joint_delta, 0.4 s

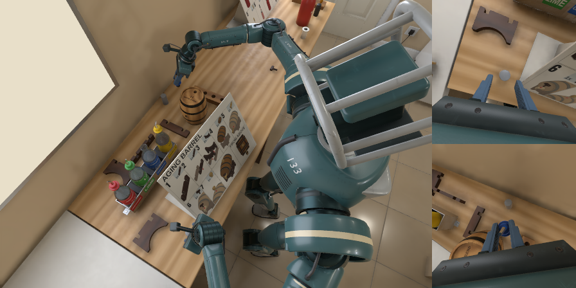R joints 73 72 -75 89 -97 61 3, 550 -424 973, 45 12 -88, 25 -97 0, 21. L joints 64 62 -86 133 -130 73 57, 387 194 893, 36 -10 -93, -31 -95 -1, 48. Torso joints 415. Base. Camera 265 305 1766, 8 -47 -88, -99 -12 -3

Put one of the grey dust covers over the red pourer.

R555378517474465574554479 L500500500500500499500500 B500500500
